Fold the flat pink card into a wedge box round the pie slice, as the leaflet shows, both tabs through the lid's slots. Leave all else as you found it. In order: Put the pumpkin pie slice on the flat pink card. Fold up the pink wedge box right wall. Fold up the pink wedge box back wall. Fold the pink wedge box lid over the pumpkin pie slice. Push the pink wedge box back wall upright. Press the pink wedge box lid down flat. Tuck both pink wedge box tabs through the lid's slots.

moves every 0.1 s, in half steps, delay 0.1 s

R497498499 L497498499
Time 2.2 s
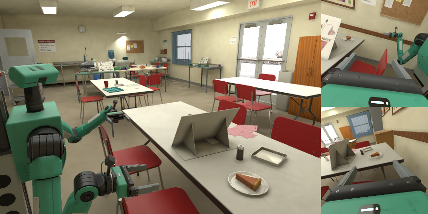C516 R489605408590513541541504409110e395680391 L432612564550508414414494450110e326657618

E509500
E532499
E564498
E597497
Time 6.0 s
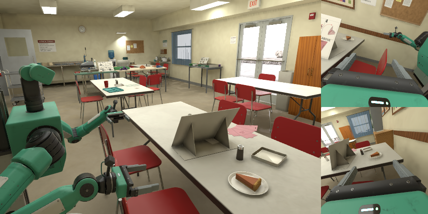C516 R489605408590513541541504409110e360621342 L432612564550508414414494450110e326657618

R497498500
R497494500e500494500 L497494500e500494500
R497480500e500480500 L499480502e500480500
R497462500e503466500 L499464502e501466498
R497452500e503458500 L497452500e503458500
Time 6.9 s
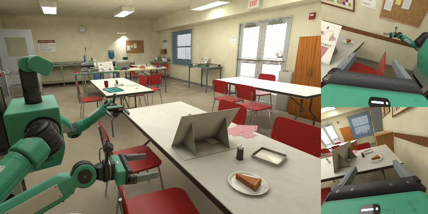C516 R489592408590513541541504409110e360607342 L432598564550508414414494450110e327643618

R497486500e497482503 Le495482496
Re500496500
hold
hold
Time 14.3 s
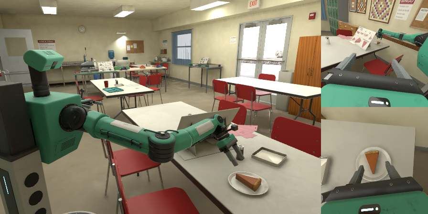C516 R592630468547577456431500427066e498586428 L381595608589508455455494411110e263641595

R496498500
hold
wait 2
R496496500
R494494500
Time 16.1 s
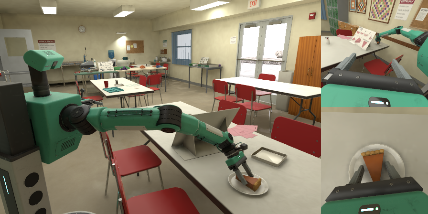C516 R602654464546576454430500429066e506567448 L381595608589508455455494411110e263641595

R496498500
R496496500500500500497
R498496498500500500496
R498496498500500500497
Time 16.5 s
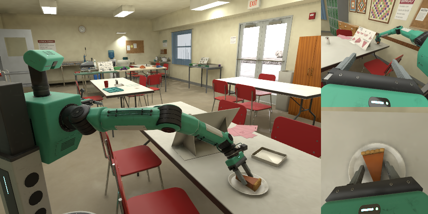C516 R602654464545577455429500429062e506567448 L381595608589508455455494411110e263641595

hold
R496496500500500500497
hold
R496496500500500498497
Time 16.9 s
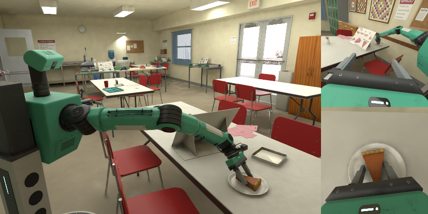C516 R602654464545577454429500429057e506567448 L381595608589508455455494411110e263641595

hold
R498496498500500500497
hold
R498496498500500500497
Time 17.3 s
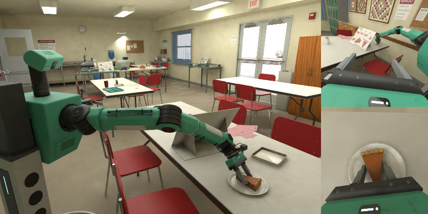C516 R602654464546576454429500429051e506567448 L381595608589508455455494411110e263641595

hold
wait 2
R496496500500500500497
R496496500500500500496
R496498498500500500508
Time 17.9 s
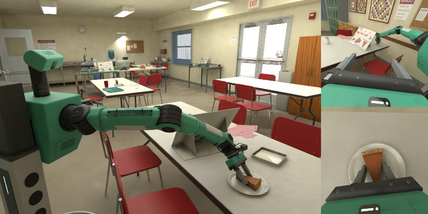C516 R602654464546576454429500429047e506566448 L381595608589508455455494411110e263641595

R498498498
R498498498500500500508
hold
hold
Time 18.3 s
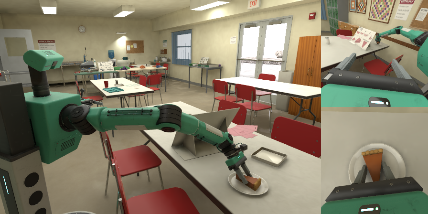C516 R602654464546576454429500429045e506566448 L381595608589508455455494411110e263641595

hold
hold
hold
hold
R496498498500500500508
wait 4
R496456500502500500500
R494416500
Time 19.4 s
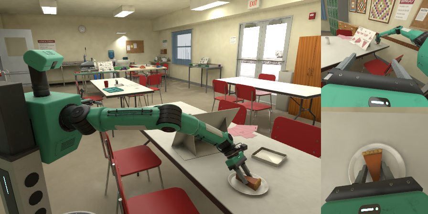C516 R602651464546576454430500429044e505566445 L381596608589508455455494411110e263641595

R488406504502494500500e480538427
R482418510500486500500
R476426513500480500500e472604437
R468424517500474500500e469596453
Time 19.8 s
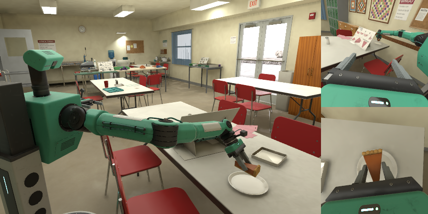C516 R598631467550578462439501421044e500583430 L381595608589508455455494411110e263641595

R462422515498468498500e469578461
R458422517498466498500e475556471
R457428519498466500500
R455432523500464500500
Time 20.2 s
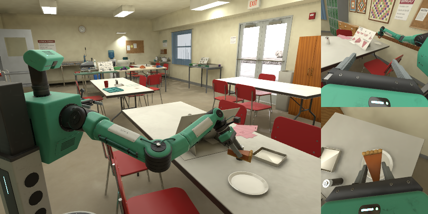C516 R590615471559577475461500408044e493597423 L381595608589508455455494411110e263641595

R453438523500464500500
R449444525498466500500
R445454526498466500500
R441462530500464500500
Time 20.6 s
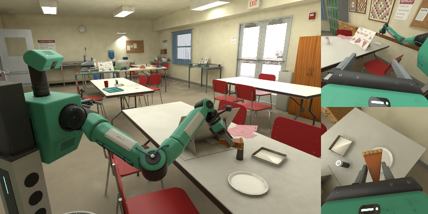C516 R579605477563577491486500401044e489604420 L381595608589508455455494411110e263641595

R439468530502464500500
R435474532500464500500
R431482534500464500500
R429490536500464500500
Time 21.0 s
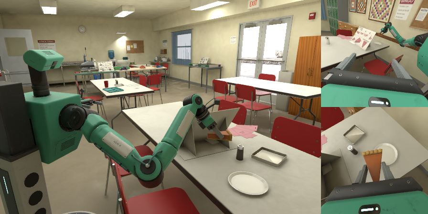C516 R567600483564577506510500400044e485610417 L381595608589508455455494411110e263641595

R425496536500464500500e480522487
R423500538500464500500e478522487
R421504538500464500500e478524489
R419506540500464500500e480524491
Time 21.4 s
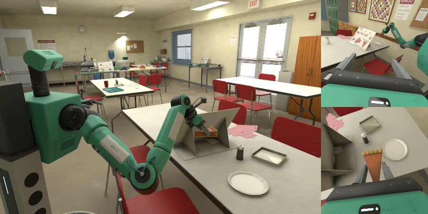C516 R551601491560577523536500407044e480616415 L381595608589508455455494411110e263641595

R417510540500464502500e480524491
R417508540502464502500e480522493
R421508536502466500500
R433506530500470500500
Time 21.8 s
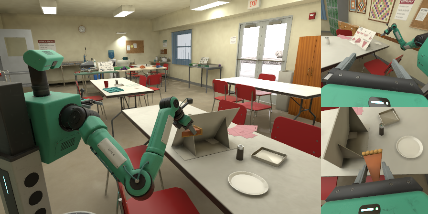C516 R533603500552577538559500419044e476621414 L381595608589508455455494411110e263641595

R451504523500478502500
R476502511
R492498502
hold
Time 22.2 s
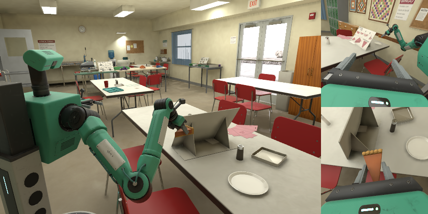C516 R527604503547577542566501425044e475622414 L381595608589508455455494411110e263641595

hold
E505501
R498498498500500498500 E521504
E548508
E580513
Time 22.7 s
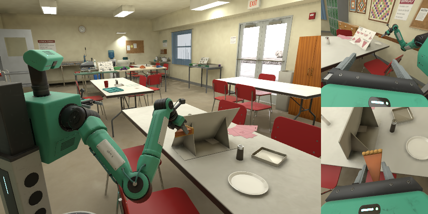C516 R528604503548577542566500425044e475622413 L381595608589508455455494411110e263641595

R496496500 E609518
E633522
E650525
E658526
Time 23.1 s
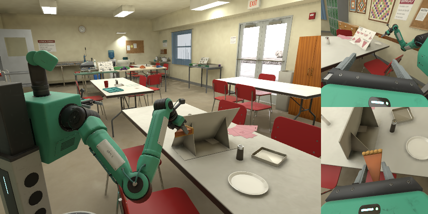C516 R527604503548577542566500425044e475622414 L381595608589508455455494411110e263641595

E657526
E648524
E630521
E605517
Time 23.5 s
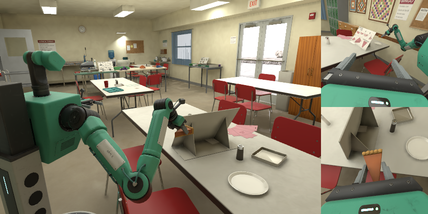C516 R527604503548577542566500425044e475622414 L381595608589508455455494411110e263641595

E573512
E541507
hold
hold
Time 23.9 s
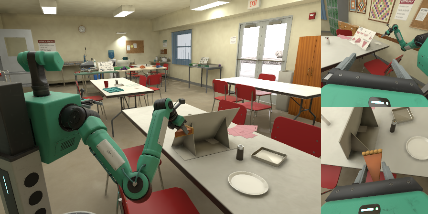C516 R527604503548577542566500425044e475622414 L381595608589508455455494411110e263641595

hold
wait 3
R498494498 L498496498
R498484498e502484500 L498486498e502488500
R498468500e502466500 L498468498e500470500
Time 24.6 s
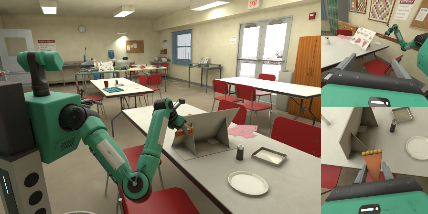C516 R527604503548577542566500425044e475621414 L381595608589508455455494411110e263640595

R498454500e504454500 L496454498e500458502
R496448498e506454502 L496450500e502456504
R496450498e506456504 L498452500e502458504
R498458500e500460500 L498462500e500462500
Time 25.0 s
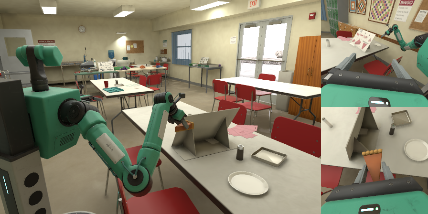C516 R527594503548577542566500425044e476612414 L381585608589508455455494411110e263631596

R498474500e494470498 L496478498e498472494
L496492498
hold
R498498498
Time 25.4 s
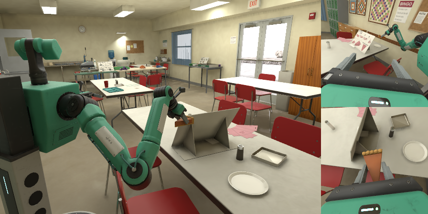C516 R527590503548577542566500425044e475608413 L381581608589508455455494411110e263627595

hold
hold
B501501500
B502505498
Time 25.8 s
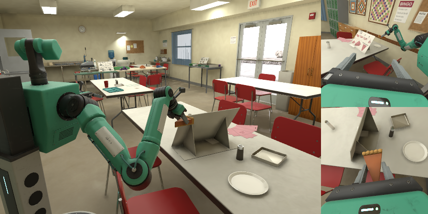C516 R527590503548577542566500425044e475608414 L381581608589508455455494411110e263627596

B504511496
B506517494
B508523491
B510529488
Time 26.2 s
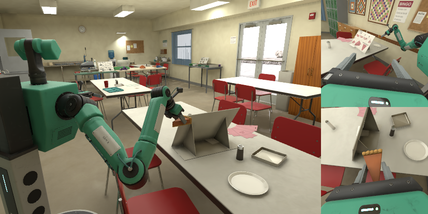C516 R523590505549577541565500424044e469608417 L378581613588508453454494412110e260627602

B512534487
B513539485
B515543483
B517548481
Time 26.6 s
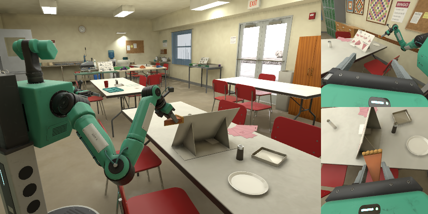C516 R511590509550577539561500421044e453608424 L372581624586508449450494414110e253627619

B519552479
B520555478
B521558477
B523562475
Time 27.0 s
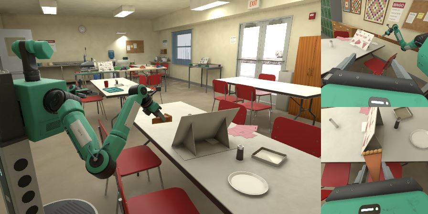C516 R495590517553577536556500417044e431608435 L364581640582508444444494417110e245627643

B524564474
B524566474
B524567474
B525568473
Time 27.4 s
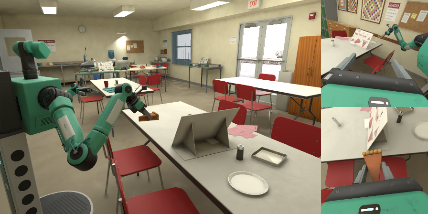C516 R476590527556577531549500413044e406608451 L355581661578508437438494422110e237627673

B525569473
B525569473
B525568473
B525566473
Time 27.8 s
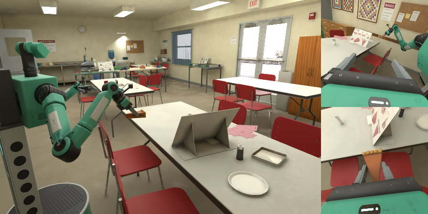C516 R455590542558577526541500409044e381608470 L347581686571508430431494428110e231627706

B524564474
B523563475
B522561476
B521557477
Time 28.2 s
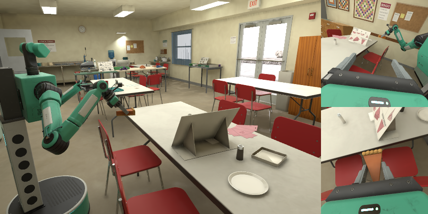C516 R441590553560577522534500406044e360608489 L343581704567508426426494433110e229627735

B519553479
B518550480
B517546482
B515541484
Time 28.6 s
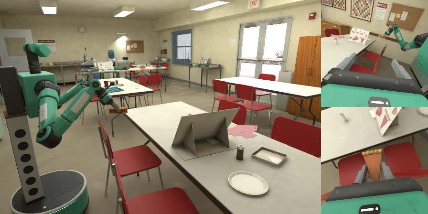C516 R429590564561577518529500404044e344608505 L341581721562508422422494438110e228627759

B512536486
B511531487
B509526489
B507520492
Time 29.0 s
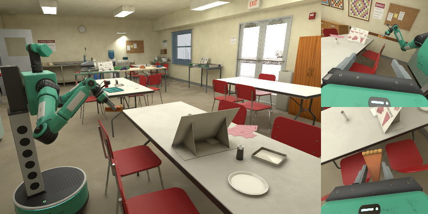C516 R422590572562577516525500403044e335608516 L340581732559508419420494441110e229627774

B505514495
B503508497
B501504498
B501503497
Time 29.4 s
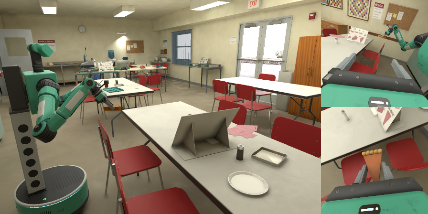C516 R420590574562577515524500403044e332608519 L339581735558508419419494442110e229627779

B502507494
B503512491
B505517487
B506522483
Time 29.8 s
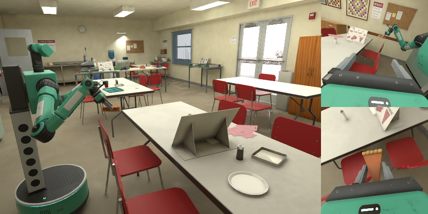C516 R416590574562577514521500402044e327608522 L340581737556508417417494444110e231627784

B507526480
B509530477
B511535473
B512539469
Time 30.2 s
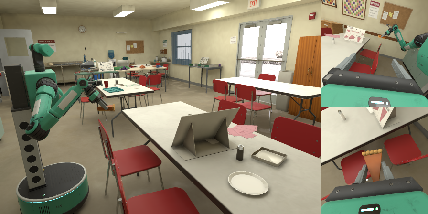C516 R405590575563577508513500401044e314608530 L343581744549508413413494451110e237627798

B513543466
B514546464
B515550461
B516553458
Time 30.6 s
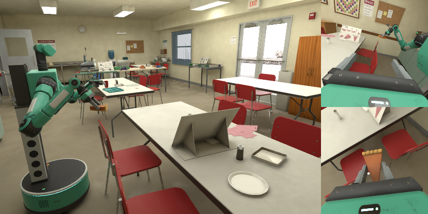C516 R392590578564577502503500400044e295608543 L346581753540508409409494460110e247627819

B517556456
B519559454
B520561452
B520563450
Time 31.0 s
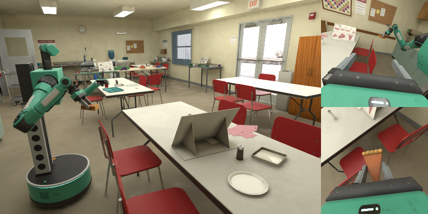C516 R374590585564577493489500401044e273608564 L353581764527508404404494473110e265627843

B521565448
B522567447
B522569446
B522570445
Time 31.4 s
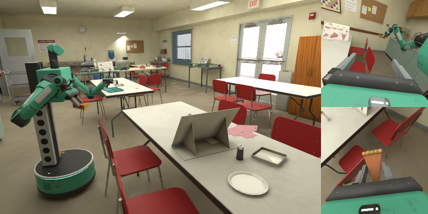C516 R352590597561577482471500404044e251608591 L364581777509508401401494491110e288627868

B523570445
B523570444
B523571444
B523571444
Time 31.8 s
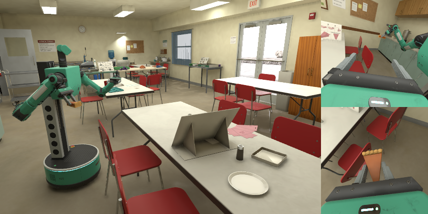C516 R336590610558577473457500410044e233608623 L375581786494508401400494506110e317627890

B523570445
B522569446
B522568446
B521567447
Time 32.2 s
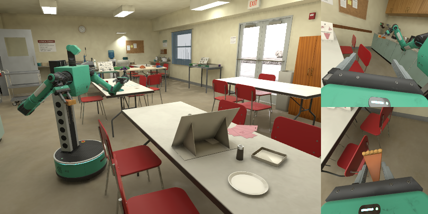C516 R319590629552577462441500419044e221608657 L390581795475508403403494524110e348627906

B521565449
B520563450
B519561452
B518558454
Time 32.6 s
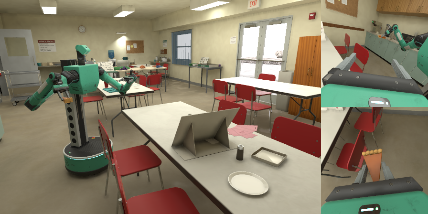C516 R309590645546577456431500428044e216608690 L402581799463508408407494537110e379627916

B518555456
B517552459
B515549462
B514546464
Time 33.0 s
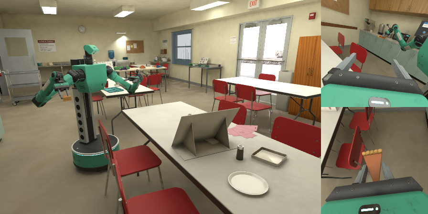C516 R301590662540577450421500438044e215608717 L415581802450508414413494550110e406627921

B513542467
B511538470
B509534474
B509530477
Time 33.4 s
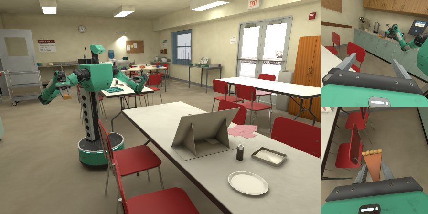C516 R298590673535577447417500445044e216608737 L422581803443508418418494556110e425627922

B508525480
B506521484
B504516488
B503511491
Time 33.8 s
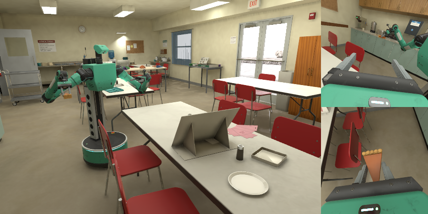C516 R296590680532577445414500449044e218608748 L427581804439508421421494561110e436627922

B502507494
hold
B501503499
B502507498
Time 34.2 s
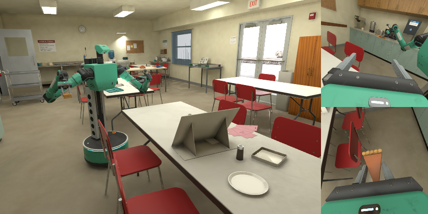C516 R296590681532577445413500450044e219608750 L428581803438508422421494561110e439627922

B503512496
B504517495
B505522493
B506527492
